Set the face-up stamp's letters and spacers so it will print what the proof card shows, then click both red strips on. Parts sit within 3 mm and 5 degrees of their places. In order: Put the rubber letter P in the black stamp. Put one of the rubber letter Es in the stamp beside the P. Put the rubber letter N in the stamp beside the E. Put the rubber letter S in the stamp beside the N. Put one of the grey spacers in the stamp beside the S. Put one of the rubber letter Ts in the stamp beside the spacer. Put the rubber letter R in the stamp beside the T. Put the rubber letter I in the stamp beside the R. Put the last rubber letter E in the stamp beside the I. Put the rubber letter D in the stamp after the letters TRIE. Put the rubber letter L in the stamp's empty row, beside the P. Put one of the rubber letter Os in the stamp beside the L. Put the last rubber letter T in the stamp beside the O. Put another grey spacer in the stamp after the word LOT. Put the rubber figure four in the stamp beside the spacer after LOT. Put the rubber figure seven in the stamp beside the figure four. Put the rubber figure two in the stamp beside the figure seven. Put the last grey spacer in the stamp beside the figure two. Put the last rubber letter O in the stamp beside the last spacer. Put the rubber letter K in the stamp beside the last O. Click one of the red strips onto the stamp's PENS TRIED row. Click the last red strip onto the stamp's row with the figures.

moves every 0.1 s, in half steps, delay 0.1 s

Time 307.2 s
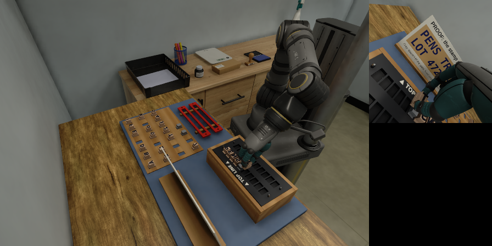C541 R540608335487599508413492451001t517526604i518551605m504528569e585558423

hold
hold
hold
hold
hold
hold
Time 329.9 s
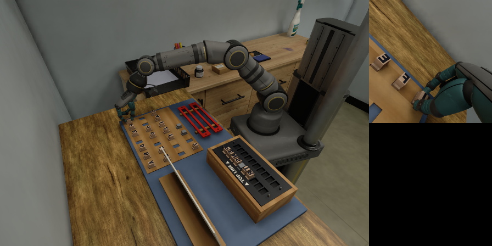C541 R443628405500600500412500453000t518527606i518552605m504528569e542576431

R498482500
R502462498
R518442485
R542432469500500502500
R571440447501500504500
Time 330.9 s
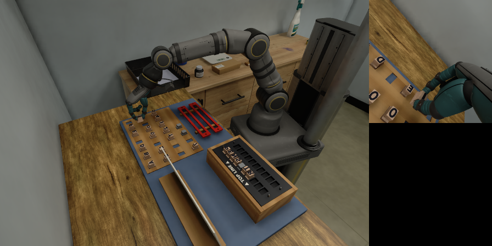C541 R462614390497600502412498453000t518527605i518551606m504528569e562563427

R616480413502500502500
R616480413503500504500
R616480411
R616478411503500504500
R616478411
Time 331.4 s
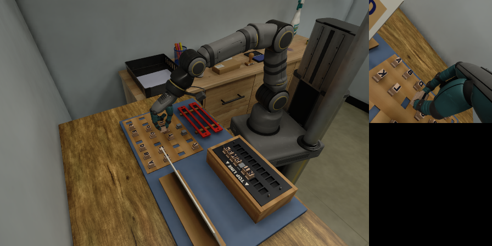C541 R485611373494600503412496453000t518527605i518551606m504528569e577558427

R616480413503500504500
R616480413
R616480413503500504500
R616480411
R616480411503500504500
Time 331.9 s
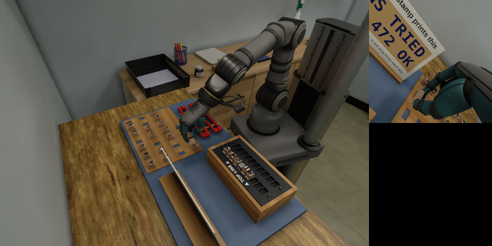C541 R507607356492600505412495453000t518527605i518551606m504528569e584557428

R616484411
R616490411503500504500
R616496411503500504500
R614500413
R603506423503500504500
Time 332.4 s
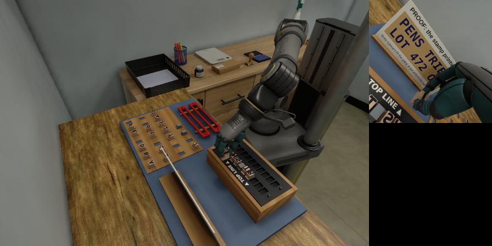C541 R530604338489599507412493453000t518527605i518551606m504528569e583558423

R589512436
R560522456503500504500
R533530477
R511528492
R502520500
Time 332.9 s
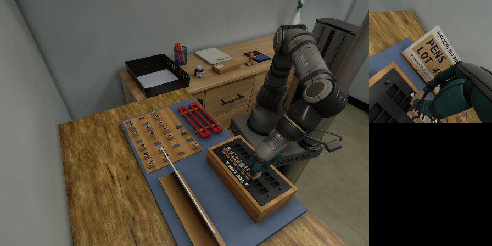C541 R544608328487599508412492453000t518527605i518551606m504528569e581559417

R498510502
hold
hold
hold
hold
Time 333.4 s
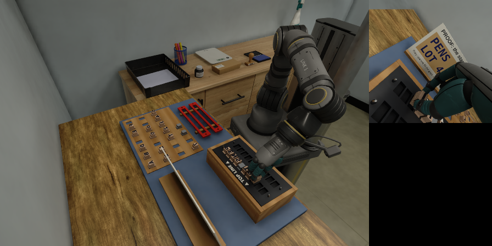C541 R544610328487599508412492452000t518527605i518551606m504528569e581559417

hold
R498498502500500502500
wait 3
R497504505501500496500
R495508505503500493500
R495512505
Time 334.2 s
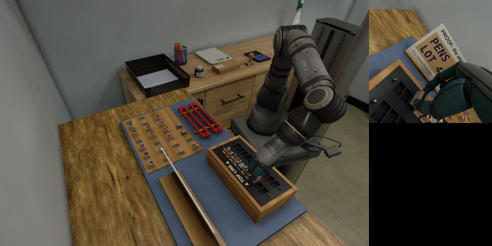C541 R544610328486599509412492452000t518527605i518551606m504528569e581559417

R496510503504500497500
hold
R500504500500500498500
R498502502495500493500
R497504505492500485500
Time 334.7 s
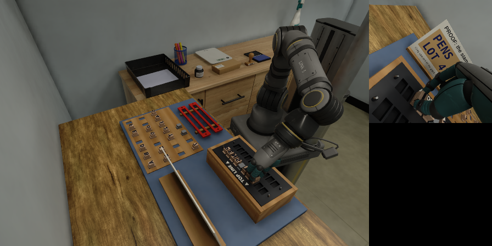C541 R544612328489599510412495452000t518527605i518551606m504528569e580560416

R493508507486500478500
R489510508486500476500
R491508505487500482500
hold
hold
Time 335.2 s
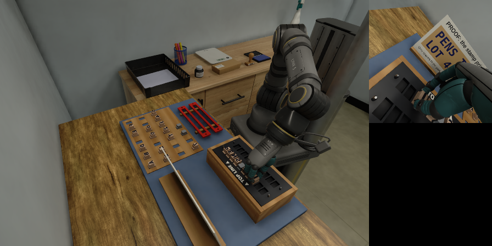C541 R543614329501600503412502452000t518527605i518552606m504528569e581559419

hold
hold
Rt502493500i500506500
Rt504487499i500511500
Rt505482498i500514499
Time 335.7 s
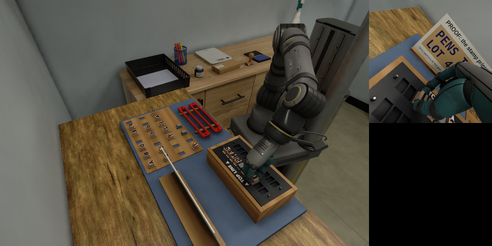C541 R543614329502600502412503452003t519525605i518553605m504528569e581559419

Rt501491499i500507500
Rt498501500i500499500
Rt496507501i500495500
hold
hold
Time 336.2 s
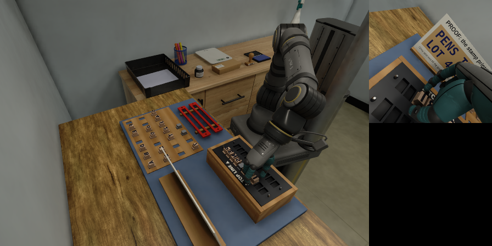C541 R543614329502600502412502452013t519518604i518559605m504528569e581559419

Rt499502500
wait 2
R495482505
R485468510
R458462531
R425472554
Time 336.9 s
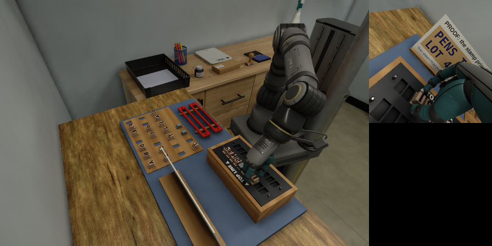C541 R542611330502600502412502452011t519520604i518558605m504528569e581558420

R397484577
R380494589
R375500594
R371508595
R371514595498498502500
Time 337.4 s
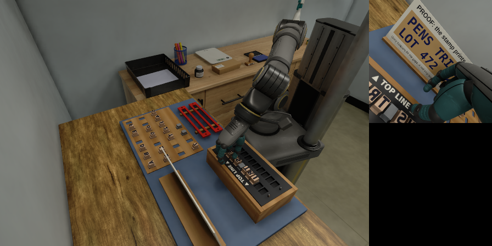C541 R522609344502600502412503452011t519520604i518558605m504528569e583557426

R371520595
R371522595
R368522591
R366520588
R365520584498500502500
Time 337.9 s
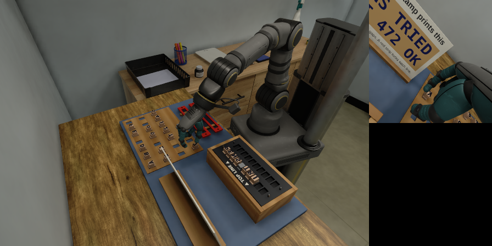C541 R500612360502600501413502452011t519520604i518558605m504528569e579558426

R363522582
R363522580
R363522580e406534507
R364522578
R374522574
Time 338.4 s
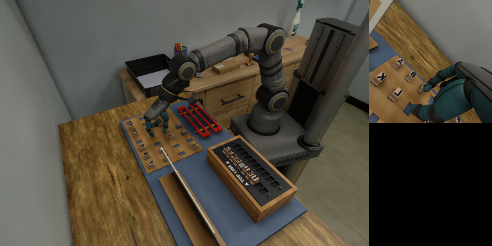C541 R471617377501600501413501451011t519520604i518558605m504528569e560564426

R389522566498500502500
R418526547
R446530533
R472526516
R487520508
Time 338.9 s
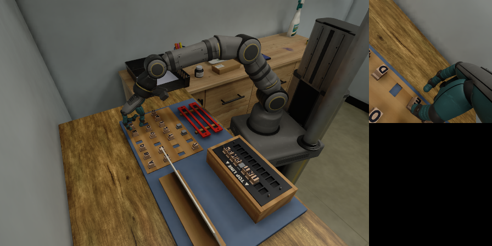C541 R453622387501600500413501451011t519520604i518558605m504528569e548571428

R496512503
hold
hold
hold
hold
hold
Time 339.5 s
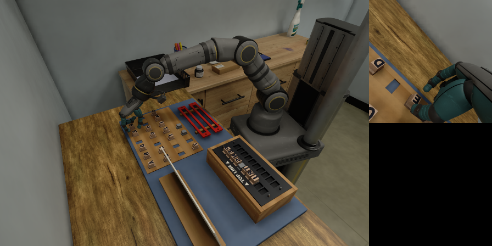C541 R452624387500600500413500451011t519520604i518558605m504528569e547571428

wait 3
R502516500
R502530500500498500500
R502530500
R500520500
hold
hold
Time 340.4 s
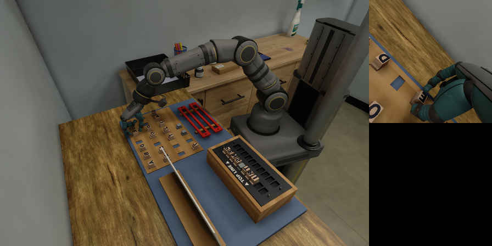C541 R452628387500600500413500451011t519520604i518558605m504528569e547572428

hold
hold
Rt500507500i499493500
hold
hold
Ri500497500
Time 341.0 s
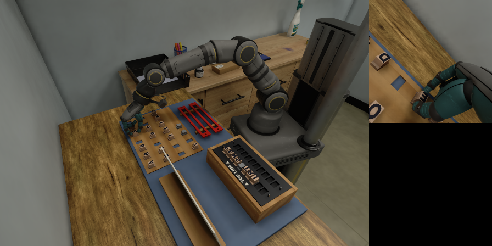C541 R452628387500600500413500451002t519525605i517553605m504528569e547572428

hold
Rt499503500i501497500
Ri501495500
Rt498504500i501495499
Rt498505499i500494498
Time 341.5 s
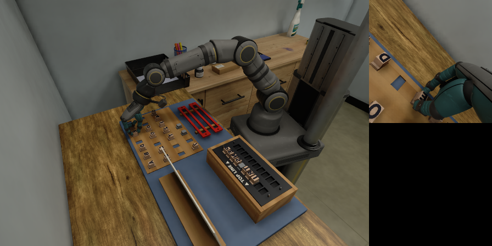C541 R452628387500600500413500451001t518526605i519551606m504528569e547572428

Ri499494497
hold
hold
hold
R500480502
